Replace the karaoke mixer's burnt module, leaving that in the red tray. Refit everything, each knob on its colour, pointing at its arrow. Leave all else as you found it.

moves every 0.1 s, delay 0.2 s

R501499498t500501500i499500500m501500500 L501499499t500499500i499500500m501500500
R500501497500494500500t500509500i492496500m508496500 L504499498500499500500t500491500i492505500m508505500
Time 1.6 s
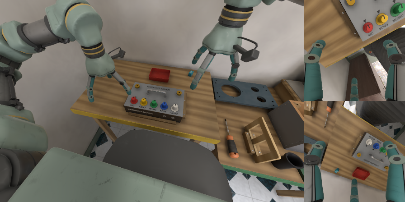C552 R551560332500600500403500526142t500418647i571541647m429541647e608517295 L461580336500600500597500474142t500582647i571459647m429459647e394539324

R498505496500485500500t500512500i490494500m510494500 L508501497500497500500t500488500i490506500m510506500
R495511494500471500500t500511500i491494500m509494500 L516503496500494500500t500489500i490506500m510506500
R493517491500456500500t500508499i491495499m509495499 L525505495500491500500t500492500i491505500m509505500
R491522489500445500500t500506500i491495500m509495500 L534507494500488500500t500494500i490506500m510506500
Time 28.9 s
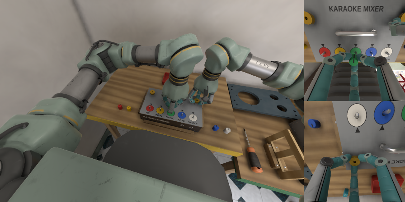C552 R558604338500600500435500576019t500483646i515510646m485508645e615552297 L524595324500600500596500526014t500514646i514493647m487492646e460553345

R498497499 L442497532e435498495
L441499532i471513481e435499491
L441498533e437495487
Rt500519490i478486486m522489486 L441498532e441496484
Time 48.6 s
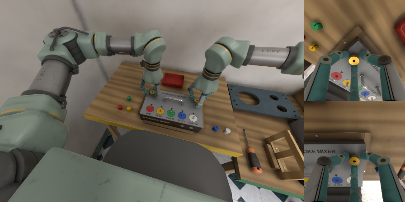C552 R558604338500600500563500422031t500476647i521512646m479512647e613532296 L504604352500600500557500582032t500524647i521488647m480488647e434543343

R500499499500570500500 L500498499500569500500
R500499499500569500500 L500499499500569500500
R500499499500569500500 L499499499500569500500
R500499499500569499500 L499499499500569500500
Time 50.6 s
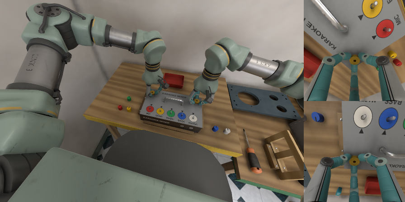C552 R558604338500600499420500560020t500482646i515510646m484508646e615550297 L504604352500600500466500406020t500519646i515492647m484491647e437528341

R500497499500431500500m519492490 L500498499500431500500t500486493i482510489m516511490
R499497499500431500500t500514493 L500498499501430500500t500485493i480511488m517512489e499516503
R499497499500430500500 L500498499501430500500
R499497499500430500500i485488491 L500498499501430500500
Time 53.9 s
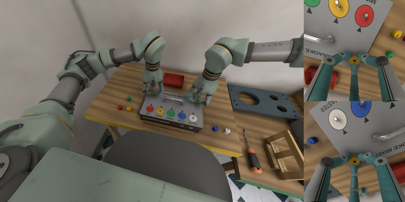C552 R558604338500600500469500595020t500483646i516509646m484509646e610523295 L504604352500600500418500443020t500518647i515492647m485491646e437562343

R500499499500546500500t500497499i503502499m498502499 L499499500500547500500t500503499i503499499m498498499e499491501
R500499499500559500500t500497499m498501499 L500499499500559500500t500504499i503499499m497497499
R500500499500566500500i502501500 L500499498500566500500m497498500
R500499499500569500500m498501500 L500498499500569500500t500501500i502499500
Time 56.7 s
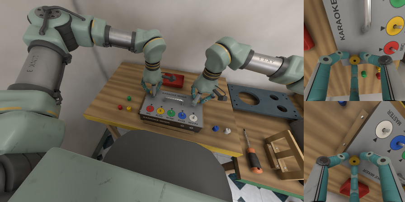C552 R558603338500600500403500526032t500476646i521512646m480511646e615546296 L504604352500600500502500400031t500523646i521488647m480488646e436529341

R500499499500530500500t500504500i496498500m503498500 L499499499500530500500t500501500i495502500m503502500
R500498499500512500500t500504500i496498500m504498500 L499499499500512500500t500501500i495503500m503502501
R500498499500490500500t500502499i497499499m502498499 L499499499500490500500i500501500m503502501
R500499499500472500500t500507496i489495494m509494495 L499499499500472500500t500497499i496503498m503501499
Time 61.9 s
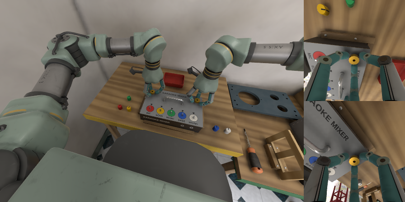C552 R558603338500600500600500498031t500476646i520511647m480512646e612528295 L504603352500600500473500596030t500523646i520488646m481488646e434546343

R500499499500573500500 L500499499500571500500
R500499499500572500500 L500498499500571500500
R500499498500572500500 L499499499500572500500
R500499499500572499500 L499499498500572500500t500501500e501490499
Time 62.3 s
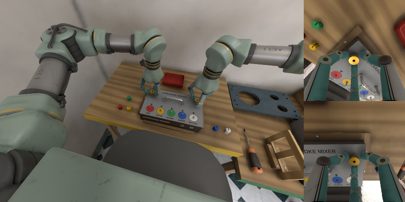C552 R558603338500600500562500422031t500476646i520511647m480512646e613531295 L504603352500600500555500583031t500523646i521488646m480488646e435540343

R499499498500572500500 L499499499500572500500
R499499499500572500500 L500499499500572500500
R500499499500571500500t500504500i496498500m503498500 L500499499500570500500t500496500i497502500m502501500
R500499499500563500500 L500498499500562500500i496502500m503502500
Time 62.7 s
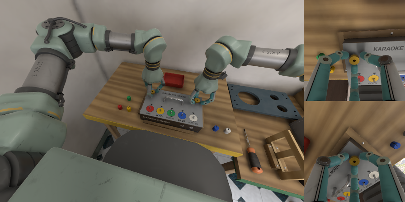C552 R558603338500600500481500402031t500476646i520511647m480512646e614535296 L504603352500600500599500511031t500524646i521488646m480488646e435536343

R500499499500551500500t500504500i496498500m504498500 L500498499500550500500t500496500
R500499499500531500500t500504500i496498500m504498500 L500499499500531500500t500496500i496502500m503502500
R500499499500512500500t500504500i499500500m499500500 L500499499500513500500t500496500i496502500m503502500
R500499499500491500500t500503499i495498498m504497498 L499499499500490500500t500501500i496502500m499499500
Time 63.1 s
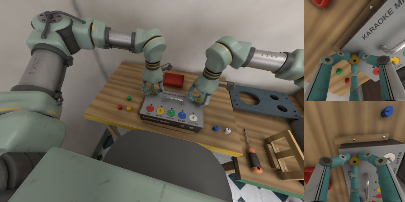C552 R558603338500600500420500439024t500480646i518510647m483511647e615539296 L504603352500600500582500443025t500520646i517490646m482490646e436532342

R499499499500473500500t500508496i488494494m511492494 L499499499500471500500t500495498i494504497m507503497
R499498499500455500500t500512494i482490490m517489491 L499499499500451499500t500490495i488508493m514507493
R499498499500443500500t500509496i487492493m514492493 L500499499500438499500t500489495i487507492
R499498499500436500500t500509496i488491493m515494493 L500498499500430500500i487505493m512508494
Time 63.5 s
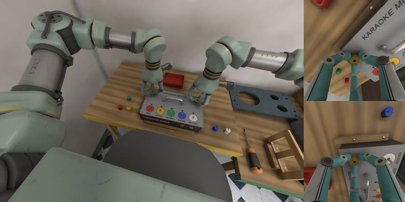C552 R558603338500600500428500430021t500482646i516510646m483509646e615539296 L504603352500600500589500455022t500519646i516492647m483490646e436532342

R499498499500433500500t500509495 L500498499500427500500
R499498499500433500500t500510495 L500498499500427500500t500490495i485506492m513510493
R499498499500433500500t500511495i486490492m516494492 L500498499501427500500t500488495i483508491m515511492
R499498499500433500500t500512494i485489490m518493490 L500498499501427500500t500487494i482509489m516512490e500517502
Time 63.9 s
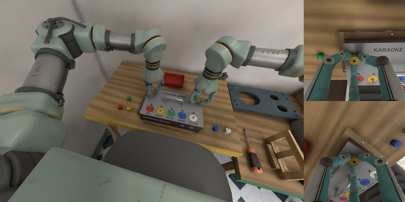C552 R558603338500600500497500400020t500482646i515509646m483509646e614535296 L504603352500600500593500536020t500517646i515492646m484490646e435536343

R500498499500433500500t500513493i483488489m519492489 L500498499501427500500
R500498499500433501500 L500498499500427500500i481509489
R500497499500433501500t500513494 L500498499500428500500
R500497499500433501500i483489490m519492490 L501498499500427500500
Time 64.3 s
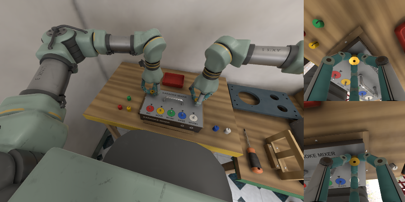C552 R558603338500600500570499428020t500482646i515509646m484509646e613531296 L504603352500600500532500595020t500517646i515492646m484490646e434541343

R500497499501433500500 L501498499501427500500
R500497499501433500500 L501498499501427500500
R500498499500433500500 L501498499500428500500
R500499499500433500500 L501499499500428500500e503523500
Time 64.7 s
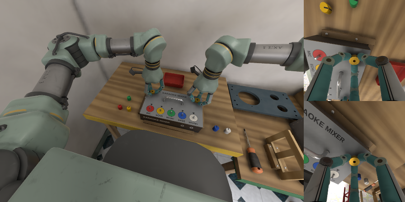C552 R558603338500600500600500501020t500482646i516509646m484509646e612528295 L504603352500600500447500585020t500517646i515491646m484491646e434547343

R500499499500433500500 L500499500500427500500
R500499499500433500500 L500499500501427500500
R500500499500433500500 L500499500501429500500
R500499499500433500500 L500499500501438500500
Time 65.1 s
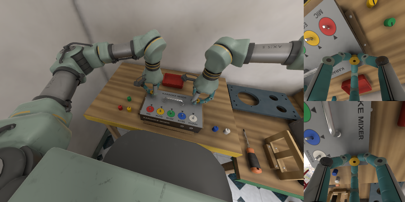C552 R558604338500600500568500573020t500482646i516508646m485510646e611526295 L504604352500600500401500514020t500517646i515491646m484491645e435555344

R500498499500434500500 L500499500500449500500
R500498499500442500500 L500497500500468500500
R500498499500453500500 L500495500
R500497499500471500500
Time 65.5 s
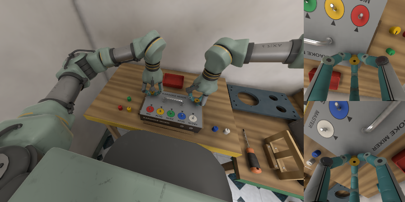C552 R558604338500600500494500600020t500482646i516508646m485510646e611524295 L504604352500600500417500445020t500517646i515491646m484491645e436561343

R500495499 Lt500489495i484506492m513510493
Lt500491496i487505494m512509494
Li488505494m511508494
Li489506494m513508493
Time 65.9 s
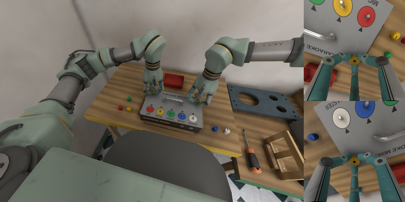C552 R558603338500600500461500592020t500482646i516508646m485510646e610523295 L504603352500600500421500439020t500517646i514491646m483492646e437562343

Rm518490490
hold
R500497499 L499497499
R501491498 L498491500500502500500
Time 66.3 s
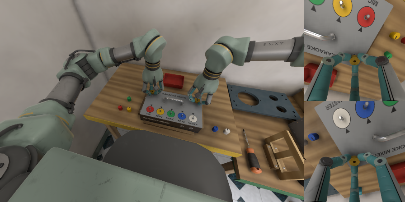C552 R558603338500600500462500592020t500482646i516508646m484509646e610522295 L504603352500600500421500439020t500518646i514490646m482492646e437562343

R503484497500503500500 L495484502500507500500
R506483496500516500500 L493483504500524500500
R509487495500531500500 L491487505500543500500i490507494m514507493
R512492495500544500500 L490493506500557500500
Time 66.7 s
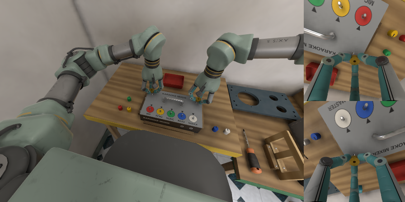C552 R559601338500600500462500593020t500482646i516508646m484509646e610521294 L504601352500600500419500441020t500518646i514490646m482492646e436560343

R514495494500550500500 L488496507500561500500t500490495i488508493m516508492
R515497493500552500500 L487498508500562500500t500488495i485509492m517510491
R515498492500552500500 L486498508500562500500t500487493i483509490m518511489
R516499492500553500500 L486498508500563500500
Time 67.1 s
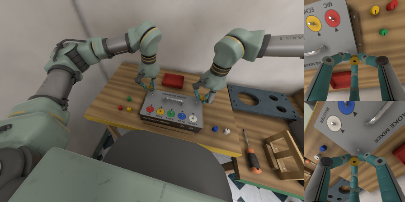C552 R563598336500600500514500599020t500482646i516508646m484509646e614520291 L500598355500600500400500505020t500518646i515491646m483491646e432552343

R516499492500553500500 L486498508500563500500
R516499493500553500500 L486499509500563500500t500487494
R516499493500553500500 L486499509500562500500
R515499493500553499500 L487499509500562500500e493491497
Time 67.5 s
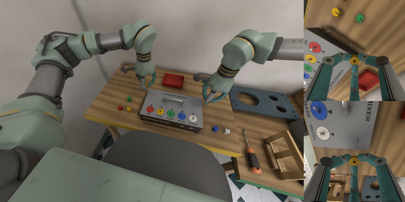C552 R569598334500600500570500571020t500482646i516508646m484509646e619522287 L495598358500600500431500572020t500517646i514491645m483491646e427546342

R515500493500553499500e509506491 L487499508500562500500
R513501493500552500500e508506492 L488500507500563500500
R513502494500553500500e509506492 L488501507500563500500
R512503494500553500500 L490502506500563500500
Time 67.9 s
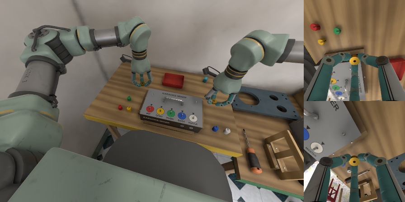C552 R574597332500600500599500515020t500482646i516508646m484509646e623523283 L490597362500600500499500600020t500518646i514491645m483491646e424541340

R511505494500552500500 L490503506500563500500
R512510494500547500500 L490504505500563500500
R513516494500539500500 L490507505500560500500i484509491
R512528494500525500500 L488519507500546500500
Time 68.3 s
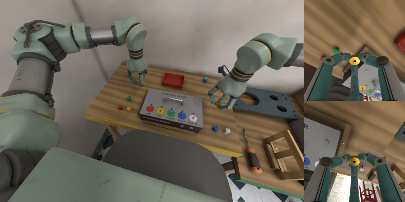C552 R578599330500600500588500453020t500482646i516508646m484509646e626525280 L487599364500600500568500573020t500518646i514491645m483492646e421538339

R509538495500512500500 L487532508500530500500
R505540497 L490542506500514500500
R502534498 L494542503t500491496i489506495m512507494
R500524499 L498533500
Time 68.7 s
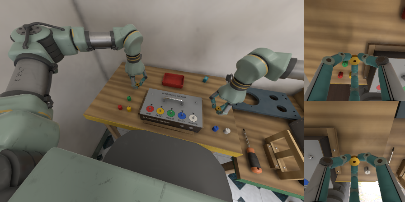C552 R582609328500600500571500430020t500482646i516508646m484509646e629532279 L483607367500600500596500529020t500518646i514492645m483492646e419538339

R500516499 L499523499
R500509499m518492490 L500512498
R500503499
L500500499
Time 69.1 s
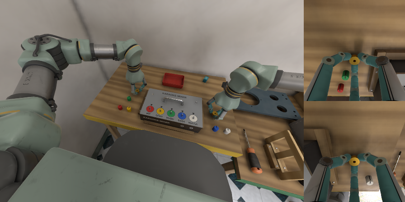C552 R583618328500600500571500430020t500482646i516508646m484509646e630538279 L482618368500600500596500527020t500518646i515491646m483491646e419546339

L500498499500501500500
hold
hold
Rt500510495i487492493m514494493 Lt500493497i491504496m509506495
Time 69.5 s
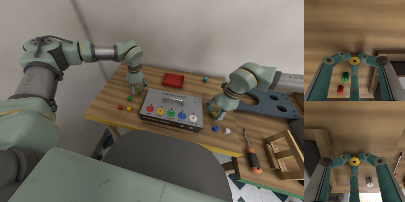C552 R583619328500600500571500430020t500482646i516508646m484509646e630539280 L482619368500600500596500526020t500518646i515491646m483491646e419547339

R499498499t500504499i495497498m505498498 L499498499t500498499i497502499m503502499
Rt500499500i501500500m499500500 Lt500501500i501500500m499500500
Rt500498500i502501500m498501500 Lt500502500i502499500m498499500
R500498499t500497500i502501500m498501500 L500498499t500503500i503498500m498499500
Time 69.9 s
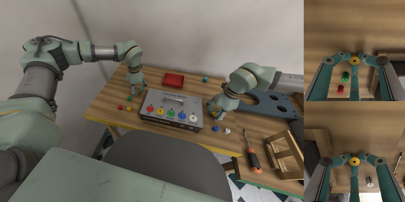C552 R583619328500600500571500430022t500481646i516509647m484510646e630539280 L482619368500600500597500526022t500519646i516491646m483491646e419547339

R500497499t500496500i503502500m497502500 L500496499t500504500i503498500m497498500
R500493499t500495500i505503500m495503500 L500488499t500506500i506496500m496497500
R500488499t500495500 L500476499
R500479499i503502500 L500459499
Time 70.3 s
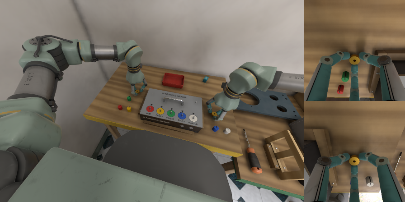C552 R583619328500600500571500430029t500477646i519510647m481511646e630539280 L482618368500600500597500526029t500523646i519489646m480489646e419546339

R500471499 L503446497i501500500
R499463499i501501500 L512442491
R499460498 L524447484
R500460499 L537463475500500500500
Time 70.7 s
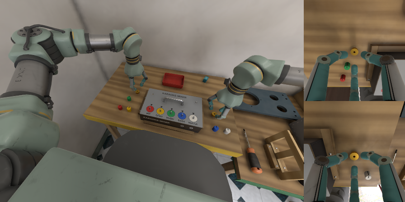C552 R583611328500600500571500430037t500473646i523513647m477513646e630535279 L482605367500600500596500526037t500526646i523487646m477487646e418540338

R500464499t500495500i504503500m496502500 L547479469
R500471499t500487500i511507500m488506500 L553492466
R500479499t500482500i516509500m484509500 L555497465
R500488499 L554499464
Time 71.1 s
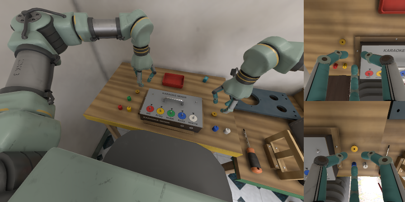C552 R583598328500600500571500430042t500470646i525514647m475515646e630528277 L496592359500600500597500526037t500526646i523487646m477487646e426531340

L554499464
Ri503502500 L553499464
R499498499 L551500466
L541503472
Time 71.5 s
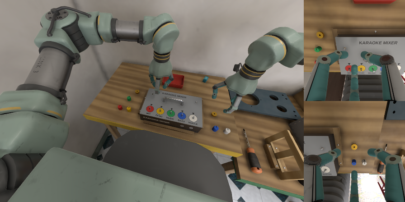C552 R583594328500600500571500430074t500455646i539522647m461522646e629525276 L515592347499600500597501526037t500526646i523487646m477487646e442531343

L529506480
L515505489
hold
hold
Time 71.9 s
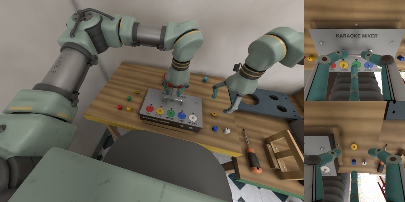C552 R583594328500600500571500430075t500454646i540523647m461523646e629525276 L528594338499600500596501526037t500526646i523487646m477487646e458532343

hold
R499499499
hold
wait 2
R498499499 L498499499
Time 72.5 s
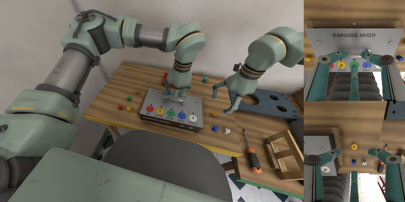C552 R583594328500600500571500430075t500454646i540523647m461523646e629525276 L530594337500600500596500526037t500526646i523487646m477487646e459532343

hold
L498499499
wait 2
L498506500
L497514500
L497520499
L498519499
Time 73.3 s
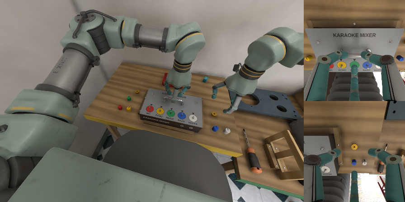C552 R583594328500600500571500430075t500454646i540523647m461523646e629525276 L529595337500600500596500526037t500526646i523487646m477487646e459533343

L499513499
L499506499
hold
Lt500497500i497501500m503501500
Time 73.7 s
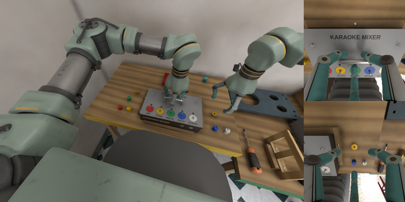C552 R583594328500600500571500430075t500454646i540523647m461523646e629525276 L529601337500600500596500526037t500526646i523487646m477487646e459537344

Lt500496500i496502500m504502500
Lt500496500i496502500
Lt500496500i496502500m503502500
Lt500496500i496502500m503502500
